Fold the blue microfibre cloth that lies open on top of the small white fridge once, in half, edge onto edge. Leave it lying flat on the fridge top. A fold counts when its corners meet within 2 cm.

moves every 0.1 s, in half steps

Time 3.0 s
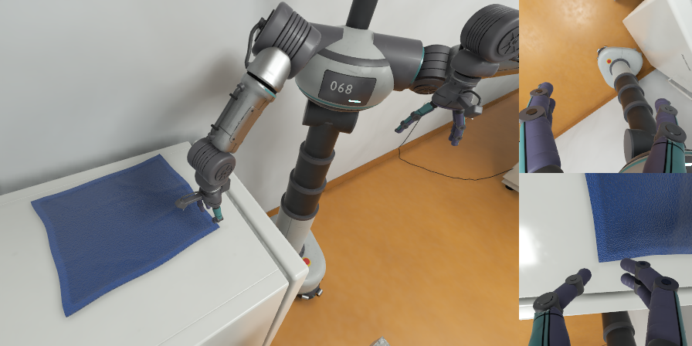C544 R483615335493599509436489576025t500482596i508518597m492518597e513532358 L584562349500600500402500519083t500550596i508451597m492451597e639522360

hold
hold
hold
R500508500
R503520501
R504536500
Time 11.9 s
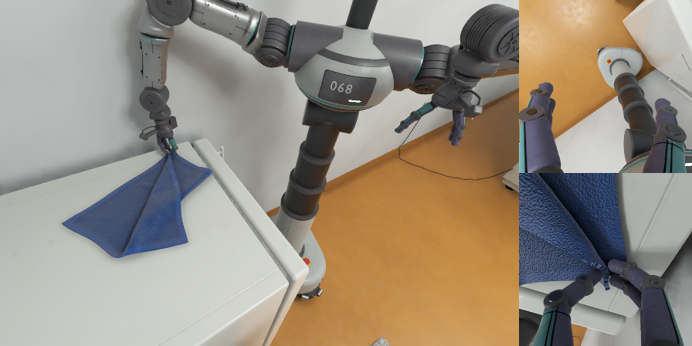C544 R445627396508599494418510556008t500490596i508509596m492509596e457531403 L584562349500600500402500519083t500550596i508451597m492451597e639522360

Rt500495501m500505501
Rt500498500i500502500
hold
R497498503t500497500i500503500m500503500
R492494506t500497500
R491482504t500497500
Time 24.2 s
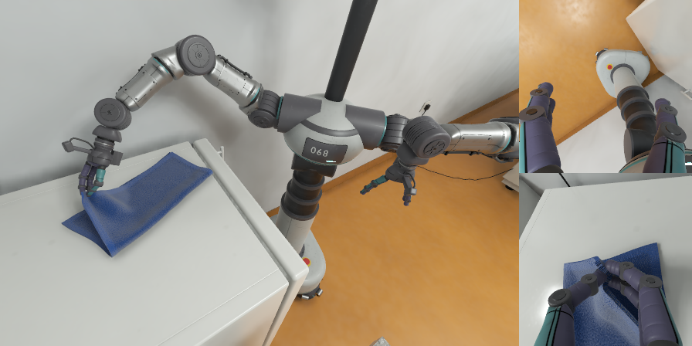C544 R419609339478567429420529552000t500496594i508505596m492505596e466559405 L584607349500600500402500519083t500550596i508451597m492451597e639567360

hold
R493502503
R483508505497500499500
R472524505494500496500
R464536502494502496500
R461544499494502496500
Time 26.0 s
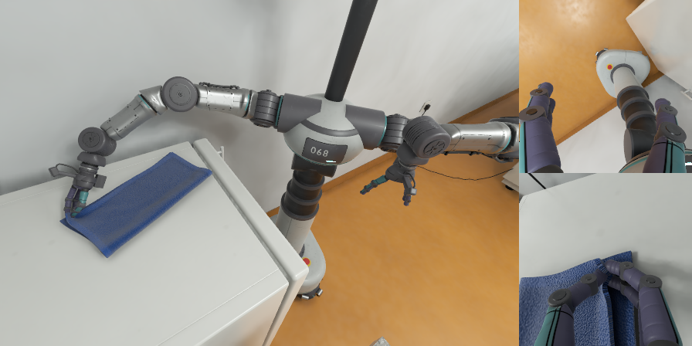C544 R404628338481561423423539550000t500496594i508505596m492505596e456583401 L584607349500600500402500519083t500550596i508451597m492451597e639567360

Rt500491502i500507501m500506501
Rt500491502i500507501m500507501
Rm500506501
hold
Rt500499500m500501500
R500498500t500498500i500502500m500502500
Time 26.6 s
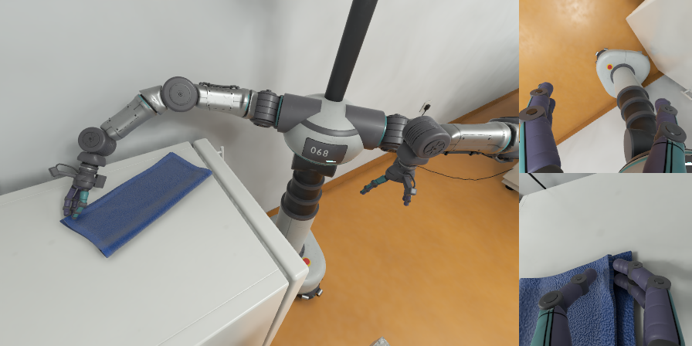C544 R404628338481561423423539550014t500487596i508512597m492512597e456583401 L584607349500600500402500519083t500550596i508451597m492451597e639567360

R493494503t500497500i500503500m500503500
R490488506t500498500i500502500m500502500
R495472504t500496500i500504500m500504500
R508454499t500493500i500507500m500507500
R536434487502500504500t500490500i500510500m500510500
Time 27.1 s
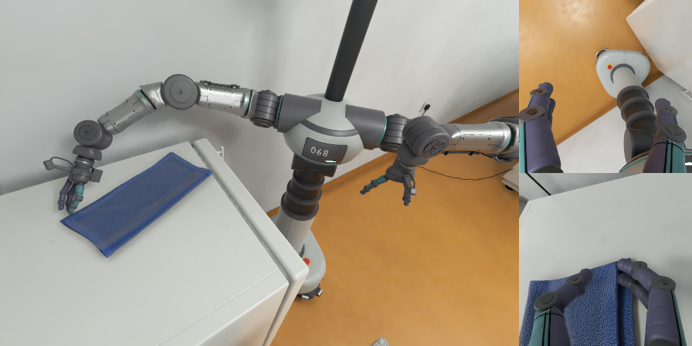C544 R404622338481561423423539550023t500482596i508517597m492517597e456580401 L584607349500600500402500519083t500550596i508451597m492451597e639567360

R564420476506500508500t500490500i500511500m500511500
R585422469508500514500
R596434465509502516500
R603446462511500515500i500502500m500502500
R603456462510500513500
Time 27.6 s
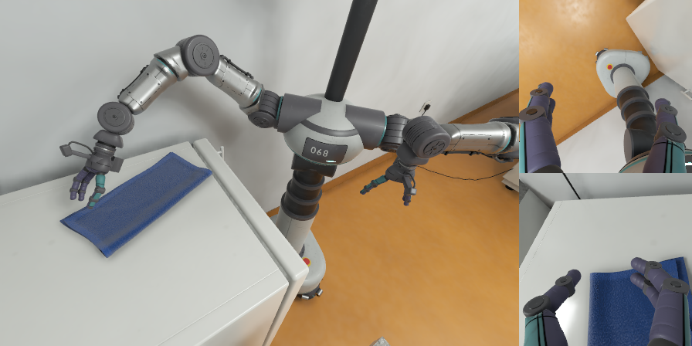C544 R425604330473564428419526553043t500473596i508527597m492527597e470556400 L584607349500600500402500519083t500550596i508451597m492451597e639567360

R583468470506500510500
R556480479505500507500
R528492489
R509498496501500502500
hold
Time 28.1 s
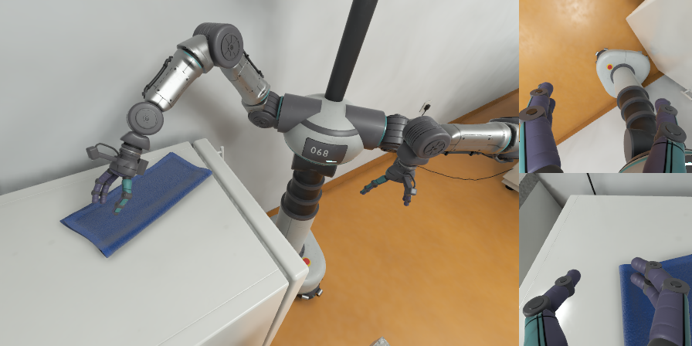C544 R438599325469565430418519554044t500472596i508527597m492527597e482548396 L584607349500600500402500519083t500550596i508451597m492451597e639567360

hold
hold
hold
hold
hold
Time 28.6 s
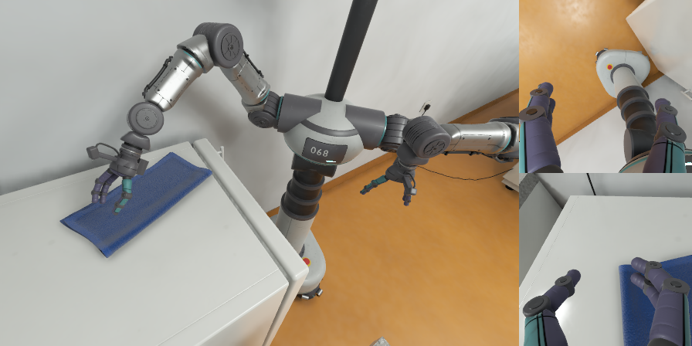C544 R438599325469565430418519554044t500472596i508527597m492527597e482548396 L584607349500600500402500519083t500550596i508451597m492451597e639567360

hold
hold
hold
hold
hold
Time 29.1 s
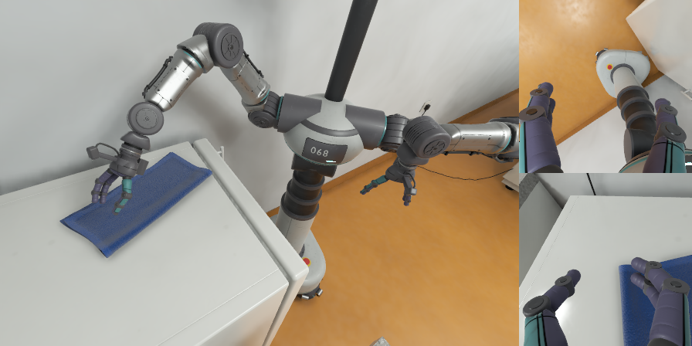C544 R438599325469565430418519554044t500472596i508527597m492527597e482548396 L584607349500600500402500519083t500550596i508451597m492451597e639567360

done
